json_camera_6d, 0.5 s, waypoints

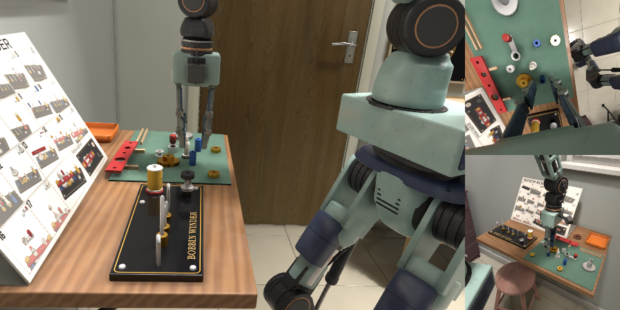R -85 -38 845, -7 93 35, 99 4 10, 35. Base. Camera 1137, 7 -93 -35
{"arm": {"position": [-0.085, -0.038, 0.845], "rotation": [-0.076, -0.356, 0.931, 0.995, 0.040, 0.097], "gripper": 0.035}, "base": [0.000, 0.000, 0.000]}

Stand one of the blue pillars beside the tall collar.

{"arm": {"position": [-0.088, -0.008, 0.855], "rotation": [-0.077, -0.357, 0.931, 0.994, 0.039, 0.098], "gripper": 0.029}, "base": [0.000, 0.000, 0.000]}
